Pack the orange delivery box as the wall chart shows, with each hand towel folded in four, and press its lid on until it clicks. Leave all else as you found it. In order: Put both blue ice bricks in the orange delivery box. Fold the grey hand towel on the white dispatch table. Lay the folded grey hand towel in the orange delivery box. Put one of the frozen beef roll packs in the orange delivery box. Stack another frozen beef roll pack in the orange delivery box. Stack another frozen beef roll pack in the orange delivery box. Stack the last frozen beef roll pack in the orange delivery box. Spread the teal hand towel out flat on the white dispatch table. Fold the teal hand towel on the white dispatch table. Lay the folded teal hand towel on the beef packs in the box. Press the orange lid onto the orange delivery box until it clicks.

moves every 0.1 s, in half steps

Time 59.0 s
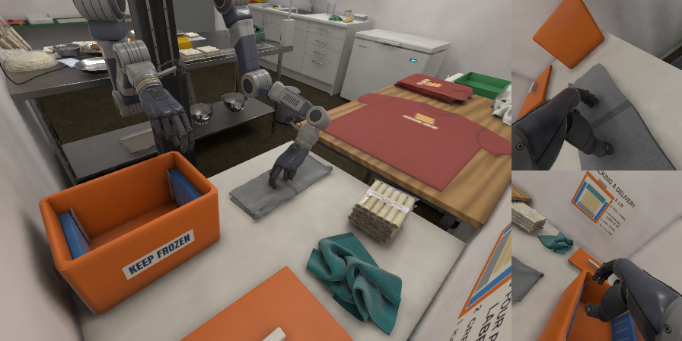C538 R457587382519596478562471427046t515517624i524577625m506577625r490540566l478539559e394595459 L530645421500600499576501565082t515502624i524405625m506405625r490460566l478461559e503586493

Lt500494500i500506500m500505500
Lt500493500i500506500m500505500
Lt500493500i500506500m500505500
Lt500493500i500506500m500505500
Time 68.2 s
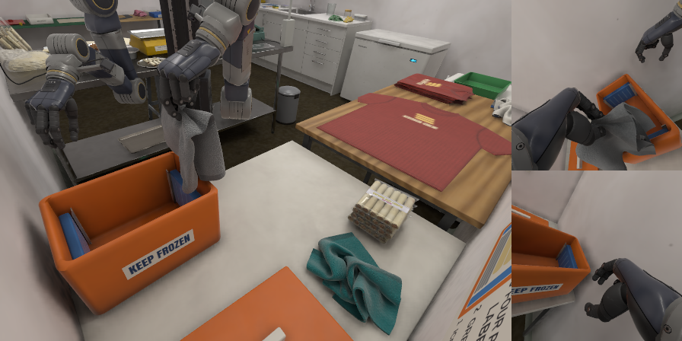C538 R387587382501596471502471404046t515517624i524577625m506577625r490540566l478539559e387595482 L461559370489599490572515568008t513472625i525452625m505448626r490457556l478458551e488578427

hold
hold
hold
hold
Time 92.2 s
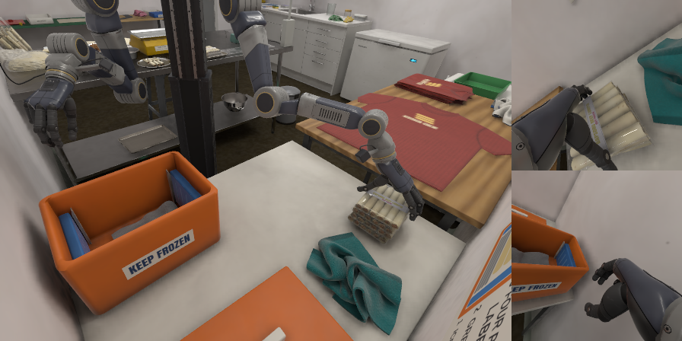C538 R387586383501596471501471404046t515517624i524577625m506577625r490540566l478539559e386595482 L597628378499600501426499567096t515528614i521380615m504379616r488379613l472390598e514581438

Lt500494504i500512507m500511507r500511507l500503502
Lt500498502i500502500m500500499r500503502l500498499
Lt500501498i500502500m500498497r500502501
Lt500499499r500501500
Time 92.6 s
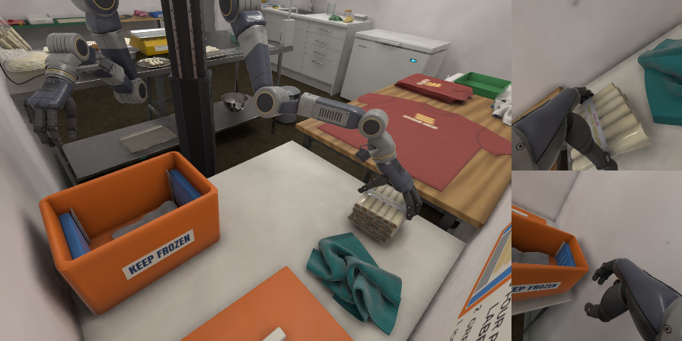C538 R386586383501596471501471404046t515517624i524577625m506577625r490540566l478539559e386595482 L597628378499600501426499567096t515526616i521385618m504384619r488384617l472392600e514581438

Lt500492503i500507504m500505503l499502501
Lt500491504
Lt499491504i500507504m500506503
L497498502t499490504i500510504m500505502l499500500
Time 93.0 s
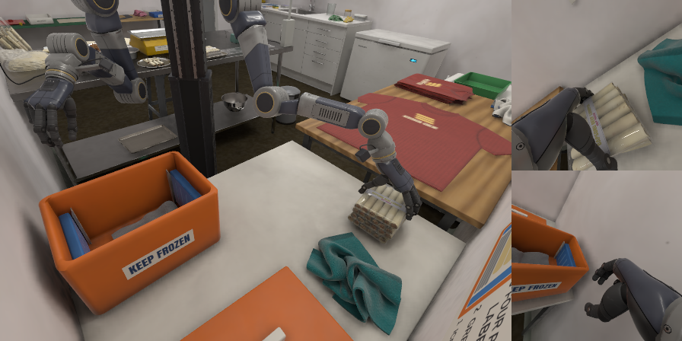C538 R386586383501596471501471404046t515517624i524577625m506577625r490540566l478539559e386595482 L597628378499600501426499567096t516522617i521384619m504385621r488384617l472396602e514581438

L497492502t498490504i500511505m500506502l500499500
L494482502t498489504i500512505r500503501
L483468499500506500500t497488504
L465458497500512500500t498486504m500506501
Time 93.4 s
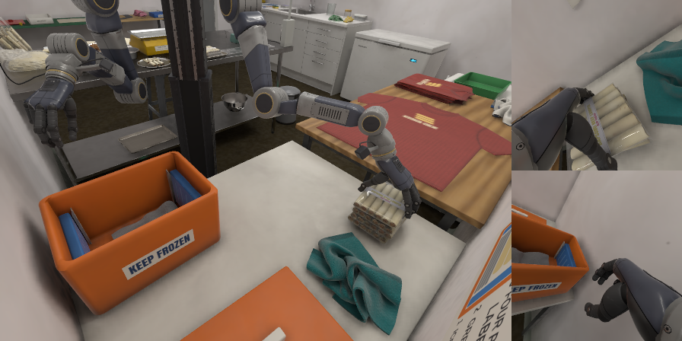C538 R387586382501596471501471404046t515517624i524577625m506577625r490540566l478539559e386595482 L595625378499600501427498568096t515523617i521385620m504386621r488385617l472395602e513581438

L441452493500518500500
L420452487500524500500t499484505i500513505m501507502
L405460486500528500500
L396466487500532500500
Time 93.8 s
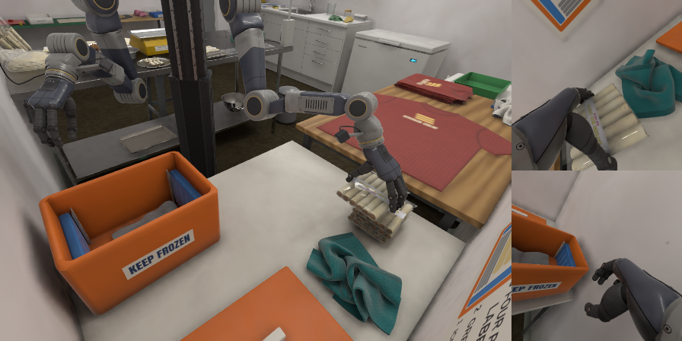C538 R386586383501596471501471404046t515517624i524577625m506577625r490540566l478539559e386595482 L579616376499600501440499580096t516522618i521385620m504386621r488384617l472395602e506585441

L393470486500532500500
L392470484500532500500
L390468485501532502500
L390468485499532503500
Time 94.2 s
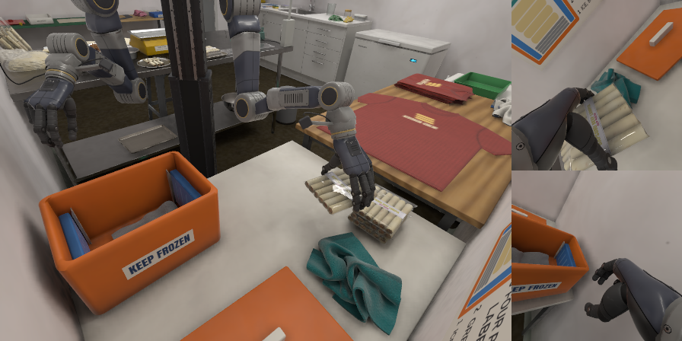C538 R386586383501596471501471404046t515517624i524577625m506577625r490540566l478539559e386595482 L556610372500600502461499592096t516522618i521385620m504386622r488384617l472395602e499589446

L392468484499532503500
L392470484500532500500
L392470484500532500500
L393468486501532502500t497484505i499512504m500507501r501503501e481500496
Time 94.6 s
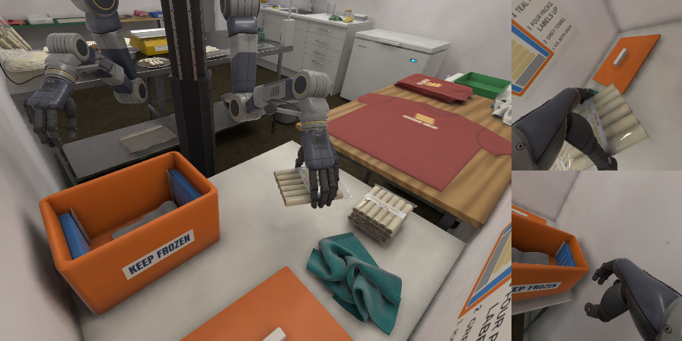C538 R386586383501596471501471404046t515517624i524577625m506577625r490540566l478539559e386595482 L532604368500600501484499599096t516522618i521385620m504386622r488385617l472395602e494591449

L393468486501532502500
L394468483500532500500
L395470485500532500500
L393470486499532503500
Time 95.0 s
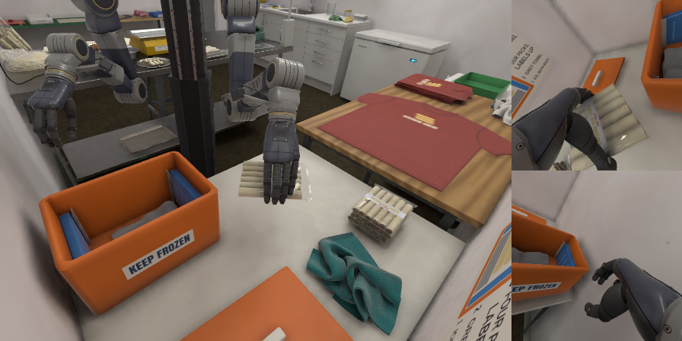C538 R386586383501596471501471404046t515517624i524577625m506577625r490540566l478539559e386595482 L509597365501600502509498600096t515523618i521386620m504386621r488385617l472395602e491590447

L393470486499530503500
L393472486500530500500
L393480486500532500500
L393492486500532500500t499484505i500511504r500503501
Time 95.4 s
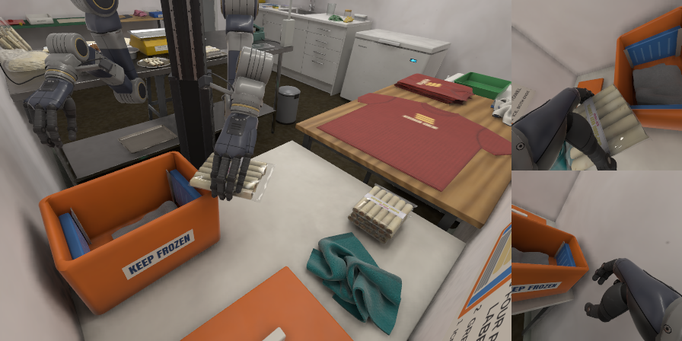C538 R386587383501596471501471404046t515517624i524577625m506577625r490540566l478539559e386595482 L485592361501600502532498595096t515523618i521386620m504386621r488385617l472395602e488589443

L395500485498532501500
L392506484498532501500
L392508484500530500500
L393508486500530500500
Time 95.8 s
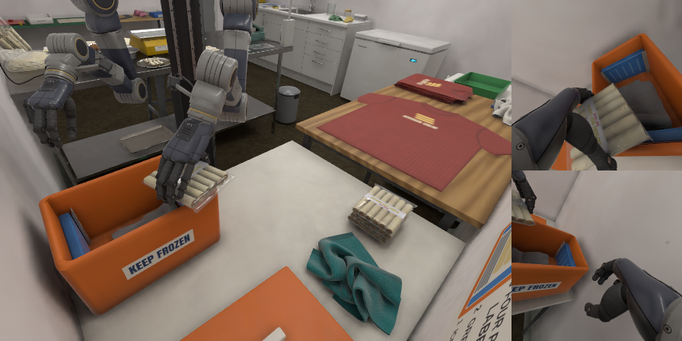C538 R386586383501596471501471404046t515517624i524577625m506577625r490540566l478539559e386595482 L461594357501600502554498584096t515523618i521386620m504386621r488385617l472395602e484586439

L396508487498530501500
L401508488498528501500
L417506490498524501500
L435502492498520501500
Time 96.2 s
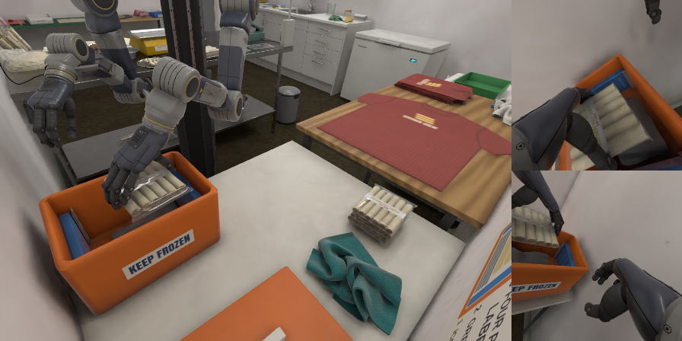C538 R386587383501596471501471404046t515517624i524577625m506577625r490540566l478539559e386595482 L440596354502600501571498570096t515523618i521386620m504386621r488385617l472395602e479583433

L462500496498512501500t500484505i499510504m500507502
L480500499498506501500
L491498501
hold
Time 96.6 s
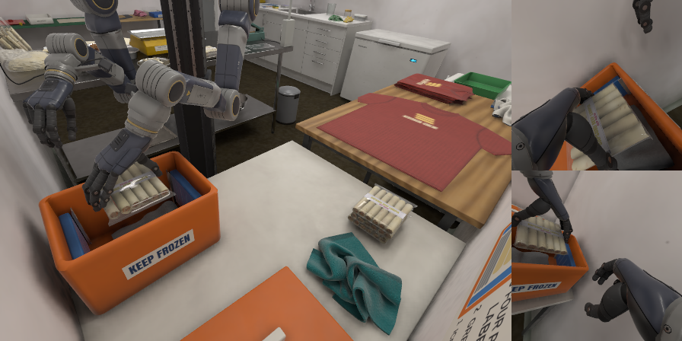C538 R386587383501596471501471404046t515517624i524577625m506577625r490540566l478539559e386595482 L433597353501600501575499566096t516522618i521385620m504386622r488385617l472395602e477581431

hold
L502498503
L502500503
L501504502
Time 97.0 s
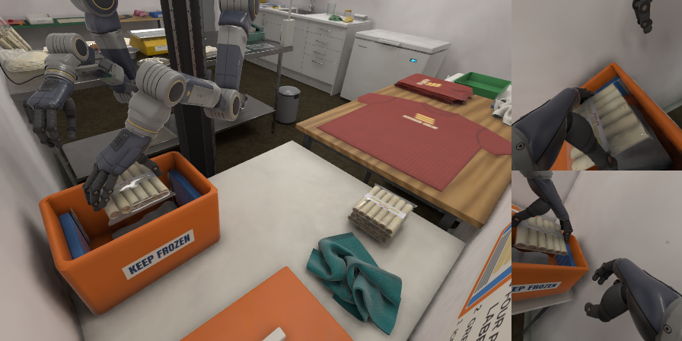C538 R386587383501596471501471404046t515517624i524577625m506577625r490540566l478539559e386595482 L433597353501600500575499566096t516522618i521385620m504386622r488385617l472395602e477581432

L501512502500502500500
L501530502t497484505m501508502
L503548501500502500500
L503564501
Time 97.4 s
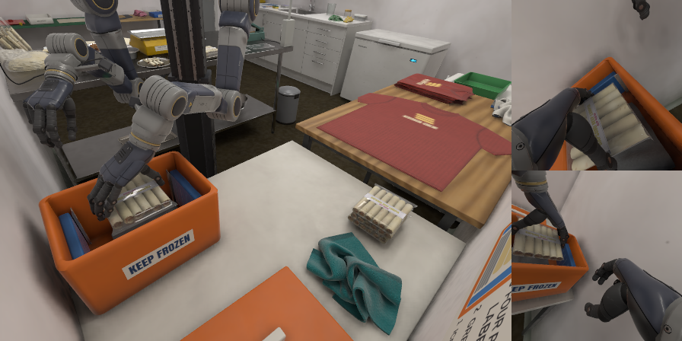C538 R386587383501596471501471404046t515517624i524577625m506577625r490540566l478539559e386595482 L433605353501600501576499565096t515523618i521385620m504386622r488385617l472395602e478583434

L501574502
L501578502
L501580504
L499576503
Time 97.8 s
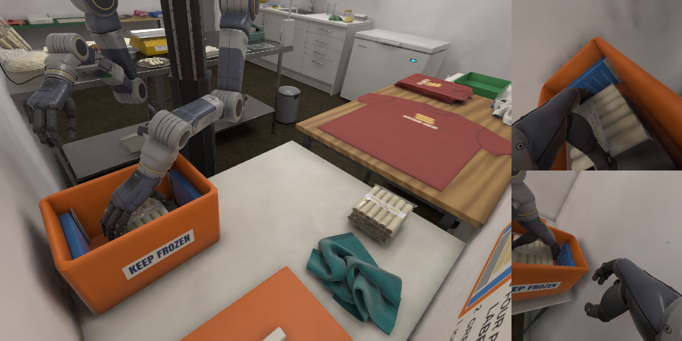C538 R386587383501596471501471404046t515517624i524577625m506577625r490540566l478539559e386595482 L434624353501600501576498565096t515523618i521385620m504386622r488385617l472395602e479586438

L499568503
L501556502
L501544502
L501528502
